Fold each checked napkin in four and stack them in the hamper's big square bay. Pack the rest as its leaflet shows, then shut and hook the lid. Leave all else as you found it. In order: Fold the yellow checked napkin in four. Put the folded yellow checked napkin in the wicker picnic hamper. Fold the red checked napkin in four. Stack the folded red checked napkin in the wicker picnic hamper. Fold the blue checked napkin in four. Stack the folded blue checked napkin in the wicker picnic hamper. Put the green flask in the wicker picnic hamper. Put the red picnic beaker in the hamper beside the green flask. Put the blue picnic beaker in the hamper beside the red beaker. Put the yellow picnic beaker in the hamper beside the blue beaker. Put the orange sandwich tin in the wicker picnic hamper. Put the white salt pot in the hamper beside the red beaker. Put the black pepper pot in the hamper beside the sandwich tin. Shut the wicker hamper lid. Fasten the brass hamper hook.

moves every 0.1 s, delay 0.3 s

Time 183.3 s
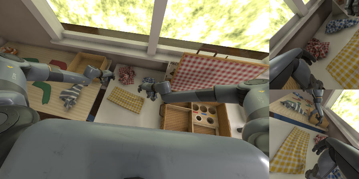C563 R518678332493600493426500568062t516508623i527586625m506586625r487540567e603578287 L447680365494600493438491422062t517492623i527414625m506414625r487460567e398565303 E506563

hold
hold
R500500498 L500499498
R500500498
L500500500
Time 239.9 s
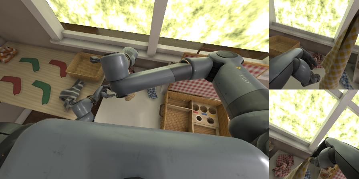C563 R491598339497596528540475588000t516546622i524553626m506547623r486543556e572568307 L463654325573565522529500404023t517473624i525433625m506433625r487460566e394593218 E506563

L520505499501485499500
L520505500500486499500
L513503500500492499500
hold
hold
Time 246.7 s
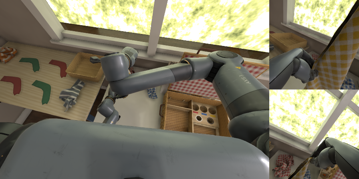C563 R491598339497596528540475588000t516546622i524553626m506547623r486543556e572568307 L478663336564562545558500419000t518459622i524443624m506444623r487459559e439613211 E506563

Lr500500501
Lt500501501i500501500m500500501r500500503
Lt500499500r500501504
Lt501493498i500504499m500503499
Lt502486495i499508497m500507496r500500499
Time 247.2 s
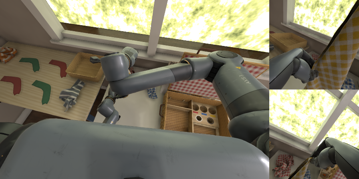C563 R491598339497596528540475588000t516546622i524553626m506547623r486543556e572568307 L478663336564562545558500419001t517461622i524444624m506444624r487459559e439613211 E506563

Lt502483494i499509497m500509496
Lt502483493r500500497
Li499510496r500499497
Lt502483493
hold
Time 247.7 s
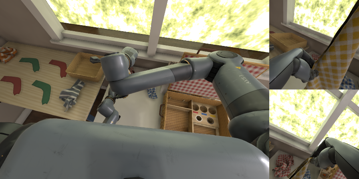C563 R491598339497596528540475588000t516546622i524553626m506547623r486543556e572568307 L478663336564562545558500419000t517460623i524444625m506445624r487459560e439613211 E506563

Lr500499499
hold
hold
hold
hold
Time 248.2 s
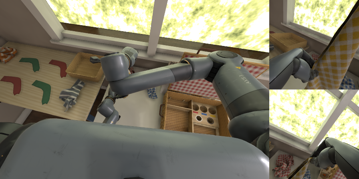C563 R491598339497596528540475588000t516546622i524553626m506547623r486543556e572568307 L478663336564562545558500419000t517460623i524444625m506446624r486458557e439613211 E506563

hold
hold
hold
hold
hold
L499499500
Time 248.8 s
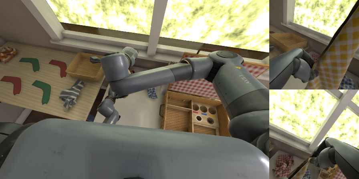C563 R491598339497596528540475588000t516546622i524553626m506547623r486543556e572568307 L478663336564562545558500419000t517460623i524444625m506446624r486457557e439613211 E506563

R502502499501498501500 L494495500499504502500
R505505498501495501500 L489491501499509503500
R506506497501494500500 L486489501499511504500
R505506497501494500500 L486489501498511504500
R505506497501494501500 L486489501498511504500
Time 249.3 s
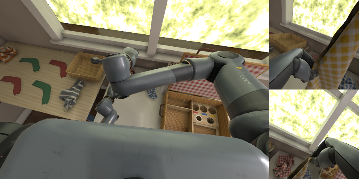C563 R491599338495596529538475589000t516546622i524553626m506547623r486543556e573568307 L476661336564564542555501416000t517460623i524444625m506446624r486457557e434613212 E506563

R506506497501495501500 L487488501498511504500
R507506497501495501500 L487488501498511504500
R507505497502494501500 L487488502498511504500e455471528
R506506497502494501500 L487489502498511504500e460468528
R505506497501494501500 L486489501498511504500e465466527
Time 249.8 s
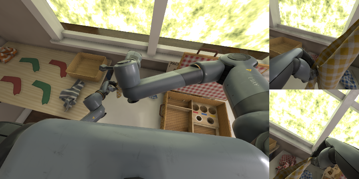C563 R494602337491595530529473592000t516546622i524552626m506547623r486543556e581568305 L468655336566570527536501407000t517460623i524444625m506446624r486457557e405605223 E506563

R506506497501494500500 L486489501499511504500e469464526
R506505497501495500500 L488490501499510504500e475465524
R504503498 L493493501499506502500
R501501499500499501500
L500500500500501500500
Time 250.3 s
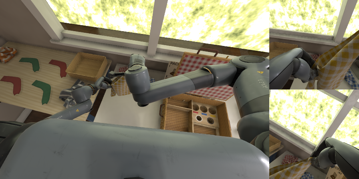C563 R497605335487594532518471594000t515546622i524552625m506547623r486543556e589567301 L461649337564576511516501401000t517460623i524444625m506446624r486457557e384588238 E506563

hold
hold
hold
hold
hold
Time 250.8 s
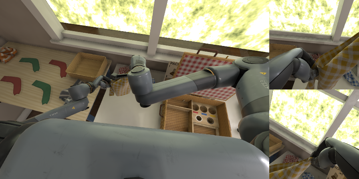C563 R498606335485594532517471594000t515546622i524552625m506547623r486543556e591567300 L460648337564576508512500401000t517460623i524444625m506445624r486457557e380582242 E506563

hold
hold
hold
hold
hold
